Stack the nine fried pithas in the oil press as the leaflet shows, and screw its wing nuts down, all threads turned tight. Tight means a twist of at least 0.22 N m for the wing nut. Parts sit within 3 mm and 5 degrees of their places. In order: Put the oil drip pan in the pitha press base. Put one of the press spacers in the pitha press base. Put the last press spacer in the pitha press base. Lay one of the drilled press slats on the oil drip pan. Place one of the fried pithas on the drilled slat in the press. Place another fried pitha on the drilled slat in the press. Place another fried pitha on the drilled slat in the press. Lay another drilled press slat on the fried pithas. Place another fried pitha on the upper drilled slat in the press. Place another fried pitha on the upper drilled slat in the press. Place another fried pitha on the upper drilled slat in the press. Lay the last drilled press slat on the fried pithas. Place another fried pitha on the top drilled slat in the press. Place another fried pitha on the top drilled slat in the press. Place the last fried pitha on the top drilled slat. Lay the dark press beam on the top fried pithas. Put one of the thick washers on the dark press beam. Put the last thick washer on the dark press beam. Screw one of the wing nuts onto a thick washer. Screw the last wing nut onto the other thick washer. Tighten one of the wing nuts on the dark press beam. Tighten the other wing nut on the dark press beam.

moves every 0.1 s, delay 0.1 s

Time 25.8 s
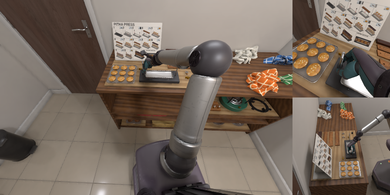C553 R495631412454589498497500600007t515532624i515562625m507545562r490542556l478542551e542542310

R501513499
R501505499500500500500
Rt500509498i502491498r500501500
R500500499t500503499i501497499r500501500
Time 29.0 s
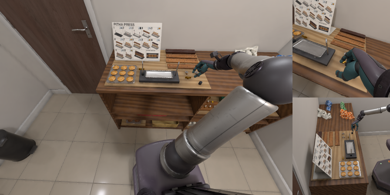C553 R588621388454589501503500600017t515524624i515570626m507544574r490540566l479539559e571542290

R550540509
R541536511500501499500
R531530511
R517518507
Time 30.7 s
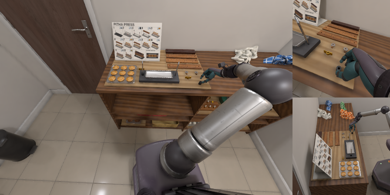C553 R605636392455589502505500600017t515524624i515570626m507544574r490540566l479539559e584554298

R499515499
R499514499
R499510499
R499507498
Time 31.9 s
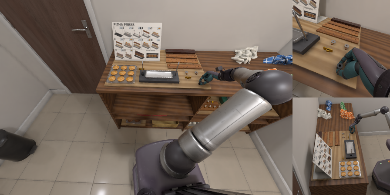C553 R604643392455589502505500600009t515530625i515563626m506544574r490540566l479539559e586557299

Ri501490497m500500497l501500497
R499497500t500512497i501489497m500500497r500500497l501500498
R496489501m500500497r500500497l500500498
R490478503m500500497l500500498
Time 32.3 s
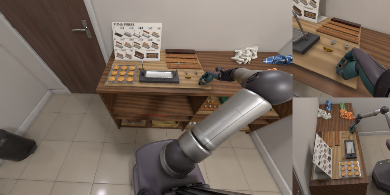C553 R604643392455589502505500600007t515531624i515562625m506544571r490540563l479539556e586557299

R479469507m500500497r500500497l500500498
R469464511
R462460514m500500497r500501497l500501498
R459457515
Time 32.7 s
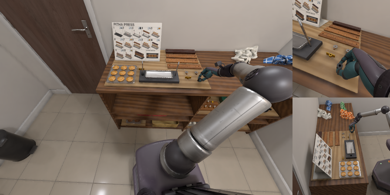C553 R599634395455589502505500600007t515531624i515563626m507544567r491540559l479539554e581552298

R458456515m500500497
R458455515r499501499l500501499
R459456515
R459456515
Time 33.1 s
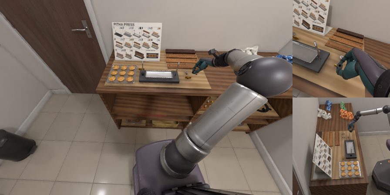C553 R585620400455589502505500600007t515531624i515563626m507544564r490541557l479540552e571546298

R459458515m500501499r500501499l500501499
R460461514
R465472512
R473484509
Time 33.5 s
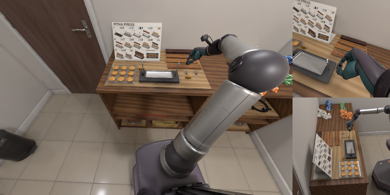C553 R571605406455589502505500600008t515531624i515563626m507545563r490542556l478542551e563541297

R484493506
hold
R498499500
hold
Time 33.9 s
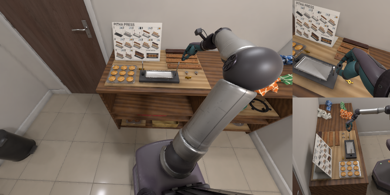C553 R564601409455589502505500600008t515531624i515563626m507545563r490542556l478542551e560541298

hold
hold
hold
R501500499
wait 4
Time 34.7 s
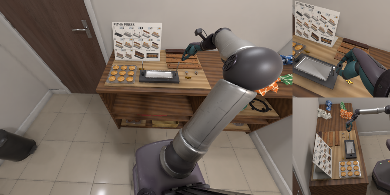C553 R564601409455589502505500600008t515531624i515563626m507545563r490542556l478542551e560541298

R493501498
R487502498
R484504499
R486505499
R491505499
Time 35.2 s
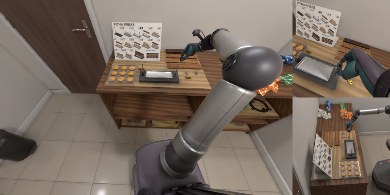C553 R561602409455589502505500600008t515531624i515563626m507545563r490542556l478542551e559540298

R495504499
R498504499
R499505499
R500508499
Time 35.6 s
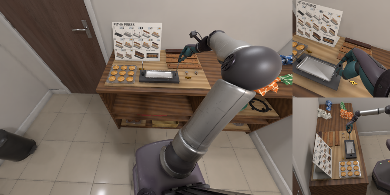C553 R559604409455589502505500600008t515531624i515563626m507545563r490542556l478542551e558540298

R500512499
R500514499
R500516499
R500520499
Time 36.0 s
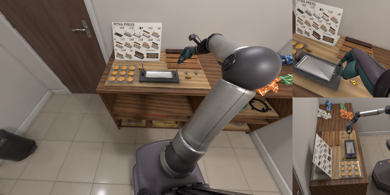C553 R559609409455589502505500600008t515531624i515563626m507545563r490542556l478542551e559541298

R500526499
R500532499
R500536499
R500538499
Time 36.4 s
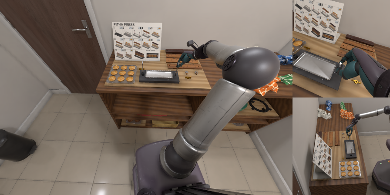C553 R559617409455589502505500600008t515531624i515563626m507545563r490542556l478542551e561542300

R500539499
R500537498
R500532499
R500523499
